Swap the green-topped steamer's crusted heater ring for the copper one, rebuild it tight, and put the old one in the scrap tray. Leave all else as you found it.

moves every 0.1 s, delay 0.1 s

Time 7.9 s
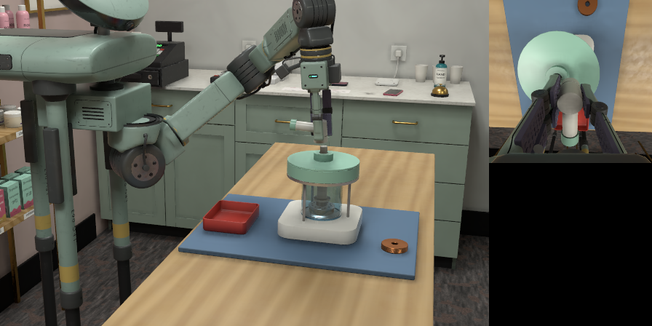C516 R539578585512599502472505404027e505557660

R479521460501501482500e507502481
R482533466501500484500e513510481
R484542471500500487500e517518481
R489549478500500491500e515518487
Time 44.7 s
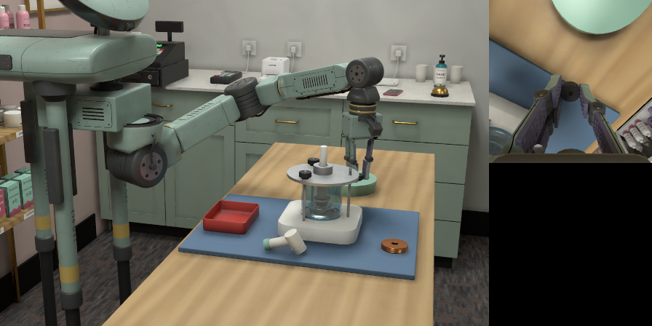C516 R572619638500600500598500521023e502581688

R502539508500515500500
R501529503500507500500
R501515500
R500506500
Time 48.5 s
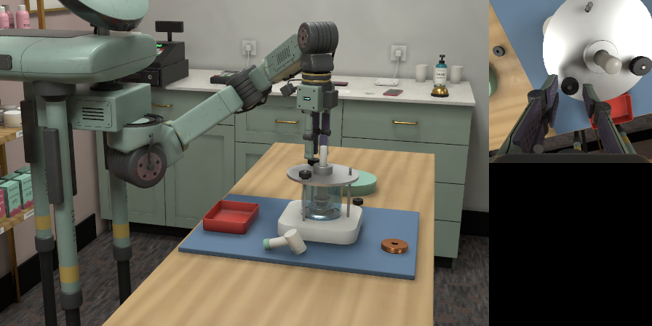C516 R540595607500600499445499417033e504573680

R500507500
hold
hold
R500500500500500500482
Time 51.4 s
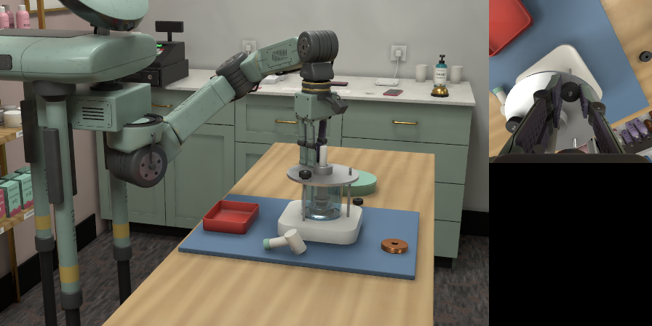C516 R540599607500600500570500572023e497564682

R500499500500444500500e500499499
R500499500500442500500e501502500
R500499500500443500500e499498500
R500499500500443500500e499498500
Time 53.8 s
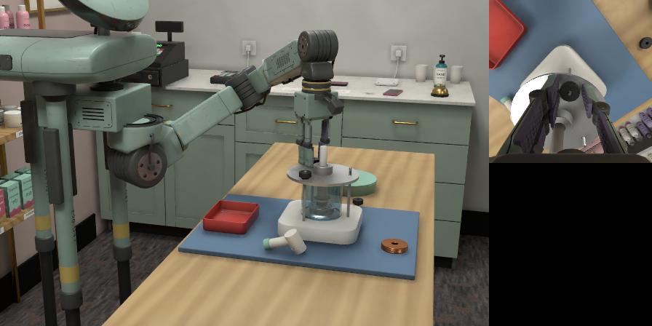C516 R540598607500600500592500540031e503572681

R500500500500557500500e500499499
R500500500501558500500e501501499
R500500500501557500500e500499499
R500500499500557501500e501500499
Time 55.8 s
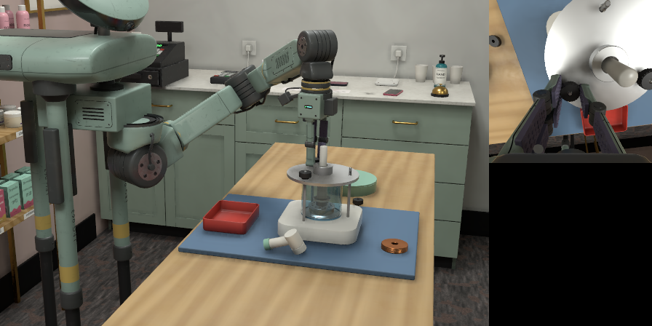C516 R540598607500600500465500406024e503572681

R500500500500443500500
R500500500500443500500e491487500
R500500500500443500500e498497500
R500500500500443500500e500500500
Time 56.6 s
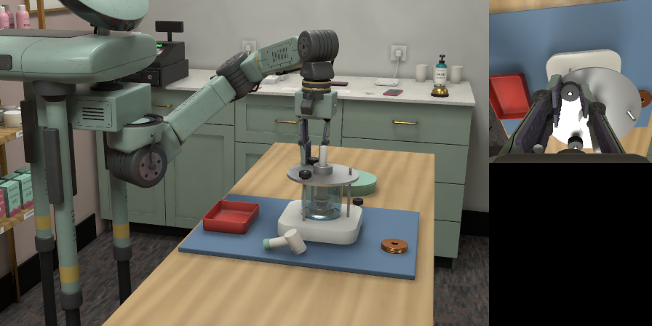C516 R540598607500600500597500475023e497564682

R500500500500444499500e500500500
R499500500500443499500e499500500
R499500500500443499500e500501501
R499500500500442499500e502503501
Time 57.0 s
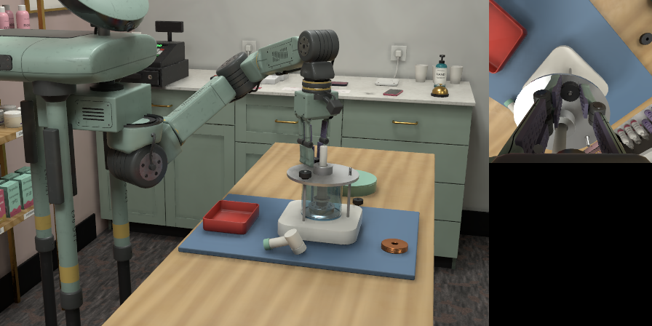C516 R540598607500600500584500555023e497564682

R499500500500443499500e499499500
R499500500500443500500e498498500
R499500500500443500500e501501500
R499500500500444500500e500499500
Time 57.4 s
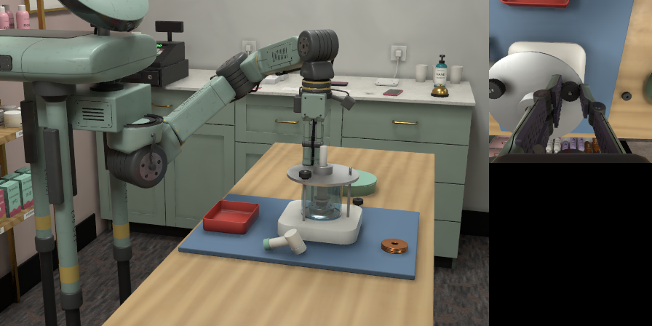C516 R540598607500600499515501599023e497564682

R499501500500443500500e499498500
R499501499500442500500e501502500
R499501499500443500500e500500500
R499501499500443500500e499498500
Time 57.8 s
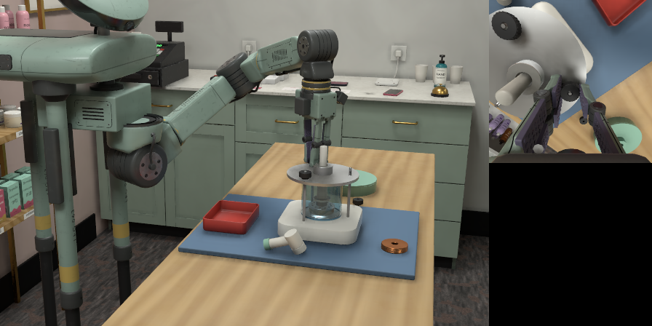C516 R540598607500600500437500577023e497564682

R499501499500446500510e498497500
R499501499500462500507
R500500500
R500499501500516500500e507509500
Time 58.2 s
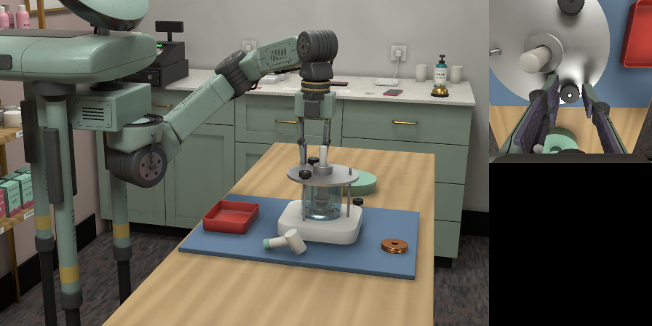C516 R540598607500600500403500524031e496563682

R500500501500542500500
R501501500500554500500
R500500500500557500500
R500500500501557500500e509513498
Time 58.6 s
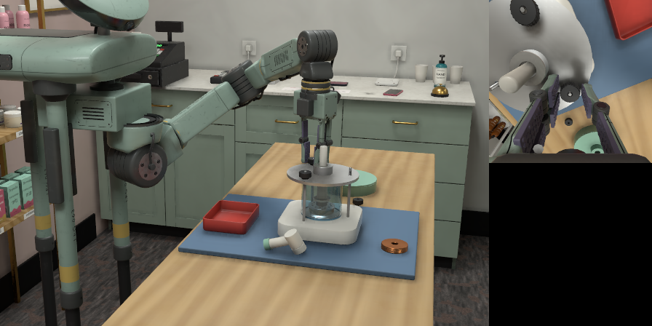C516 R540598607500600499433501574031e501569682

R500500500501557500500e504506498
R500500500500556500500e501501499
R501500500500557500500e500499500
R501500500500557500500e499498500
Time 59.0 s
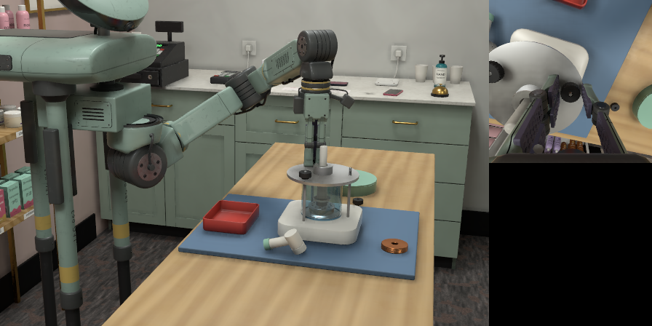C516 R540598607500600500510500599031e503573681

R500500500500557500500e499498500
R500500500500557500500e498498501
R500500500500558500500e501501499
R500500500501557500500e500500499
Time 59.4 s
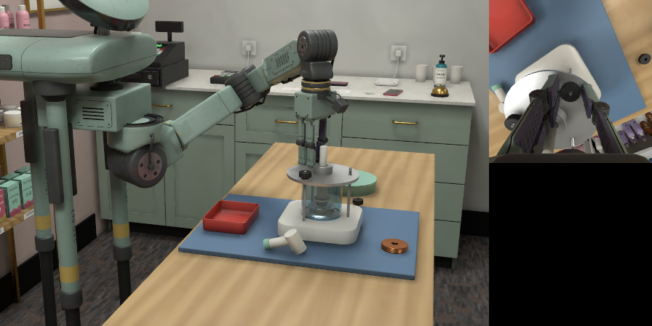C516 R540598607500600500581500559031e503572682

R500500500500558500500e501501499
R500500500500556501500e501500500
R500500500500557501500e500499500
R500500499500558500500e501501499
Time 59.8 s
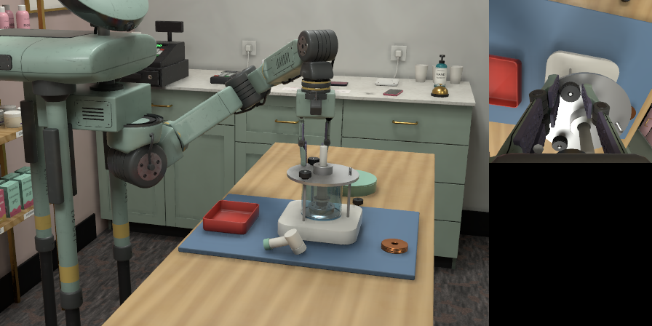C516 R540598607500600500598500479031e503573681

R500500499500557500500e500500500
R500500500500557500500e501501499
R500500500500557500500e500500500
R500501500500556500500e500500500
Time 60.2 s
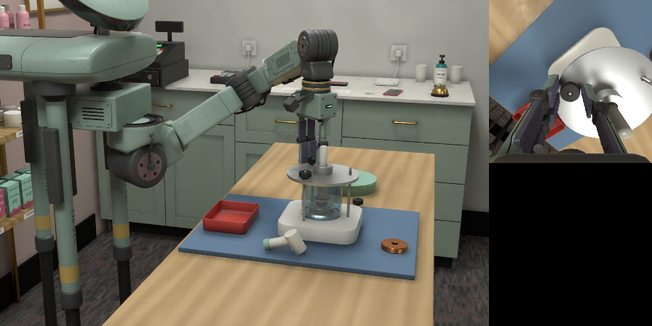C516 R540598607500600500550500413031e503573681

R500500500500557500500e501501499
R499500500500557500500e500500500
R500500500500555500500e503503499
R500500500501541500500
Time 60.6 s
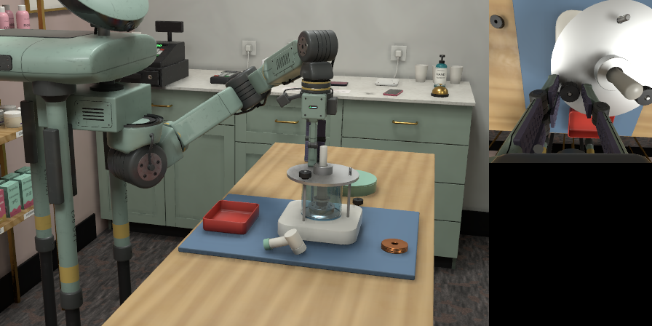C516 R540598607500600499469500405031e503573681

R500500500501526500500e501502499
R500500500500513500500
hold
R500500500
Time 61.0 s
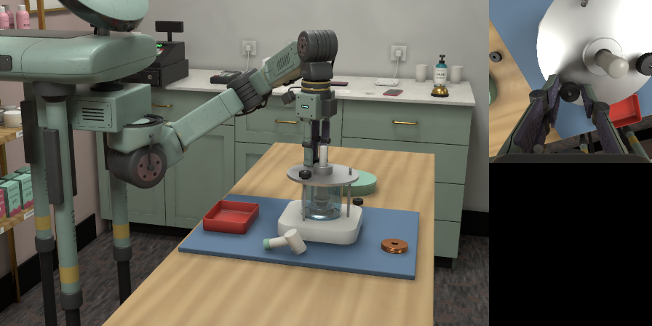C516 R540598607500600500439500421031e504574681

hold
R500500500500499500484
R500500500500496500500
R500500500500489500500
R500500500500471500500
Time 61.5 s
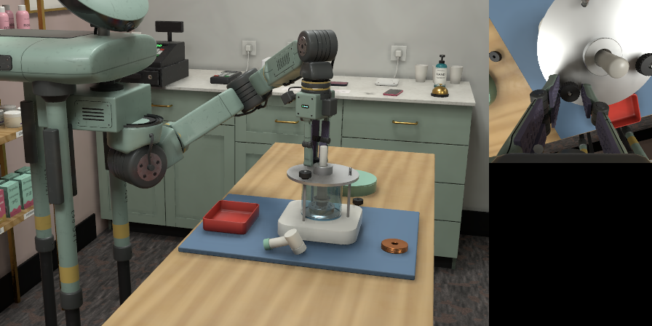C516 R540598607500600500441500419027e504574681

R500500499500454500500e486478502
R500500499500445500500
R500500500500444500500
R500500500500444500500e492489500
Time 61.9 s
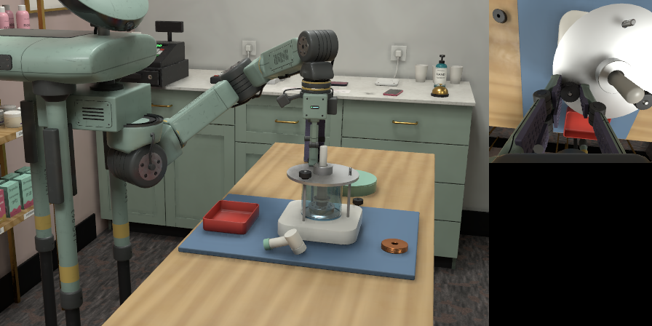C516 R540598607500600500496500400024e499566682

R500500500500442500500e501501500
R500500500500443500500e501501500
R500500500500442500500e499499500
R500500500500443499500e501502500
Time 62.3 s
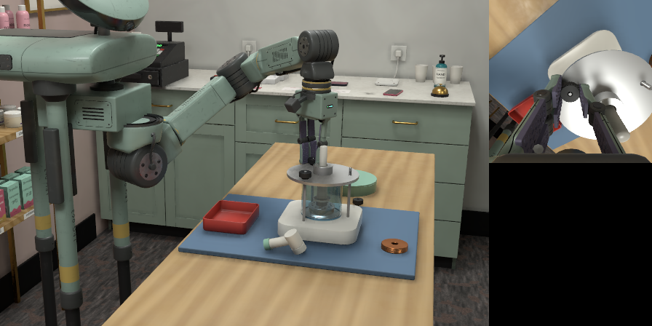C516 R540598607500600500571500430023e497564682

R500500500500442499500e503504500
R500500500500443500500e500499500
R500500500500444499500e499499500
R500500500500443499500e498497500
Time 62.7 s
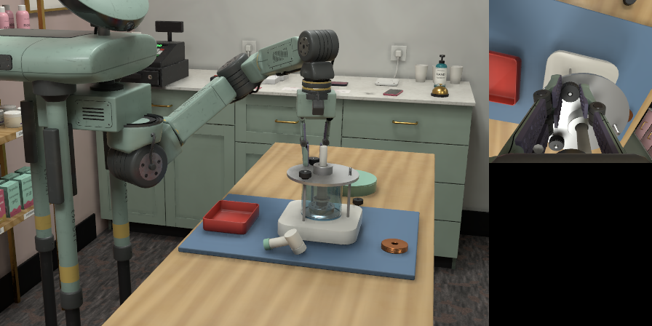C516 R540598607500600500600500505023e498564682

R500500500500443499500e498498500
R500500500500443499500e501501500
R500500500500443499500e503504500
R500500500500444499500e499499500
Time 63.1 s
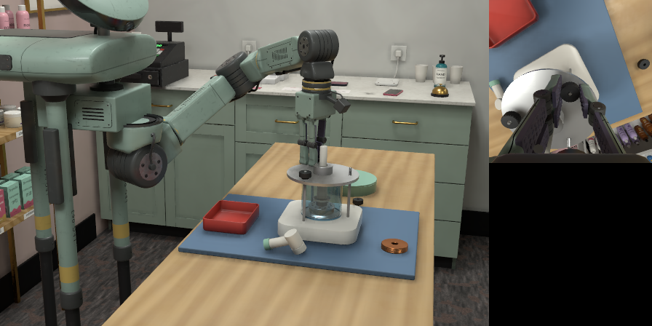C516 R540598607500600500562500578023e497564682

R500500500500443499500e499498500
R500500500500443499500e501501500
R500500500500443500500e499498500
R500499500500442500500e499499499
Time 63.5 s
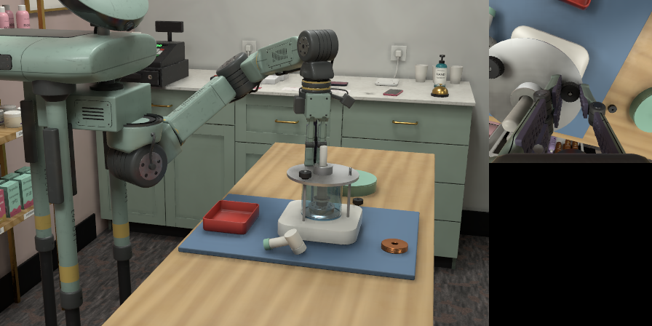C516 R540598607500600500485500599023e498565682

R500499499500443500500e501502500
R500499499500444500500e499498500
R500499499500446499510e500499500
R500499500500462500508e501502500
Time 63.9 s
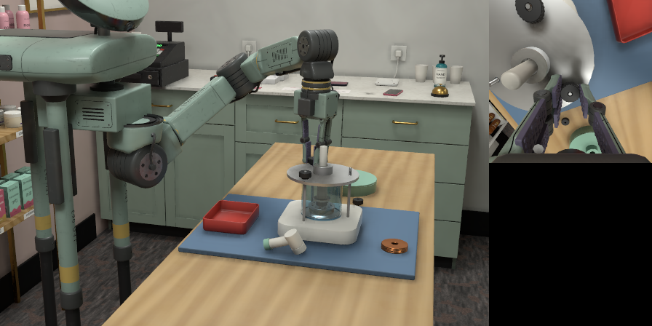C516 R540598607500600500416500554023e497564682

R500500500500484500500
R500500500500516500500
R499500500500542500500
R500500500500554500500
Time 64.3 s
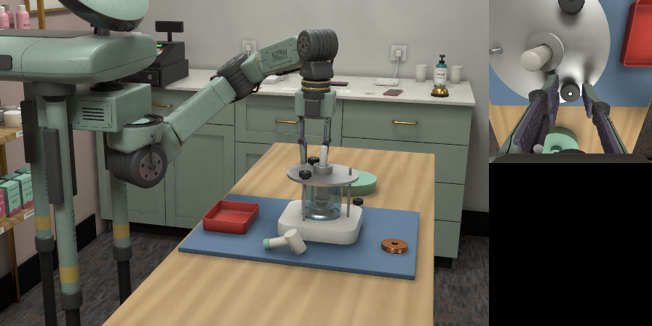C516 R540598607500600500406500534031e498566682

R501501500500556500500e512516498
R500500500501558500500e508511498
R500500501501557500500e501502500
R500500500500557500500e500501500
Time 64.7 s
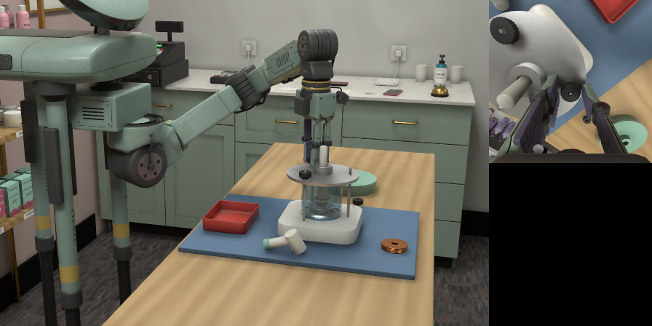C516 R540598607500600500460500592031e503572681

R500500500500557500500e500500500
R500500500500558500500e500499500
R500500500500557500500e501501499
R500500500500557501500e500499499
